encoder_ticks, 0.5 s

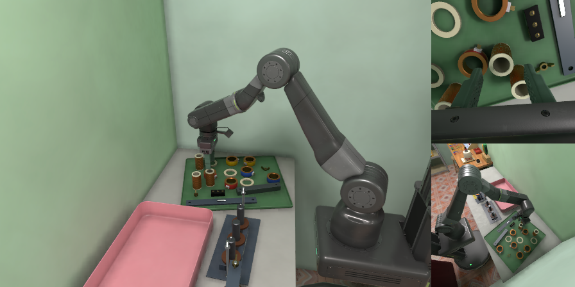R joints 17 49 70 0 63 -16, 593 -235 118, -2 1 -100, 2 100 1, 53. Torso joints 431. Base. Camera 313 817 795, 21 -86 -48, -97 -22 -3
2246,2601,2844,2049,2761,1861,53,431,0,0,2048

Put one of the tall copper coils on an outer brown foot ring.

2248,2616,2851,2052,2725,1859,53,431,0,0,2048
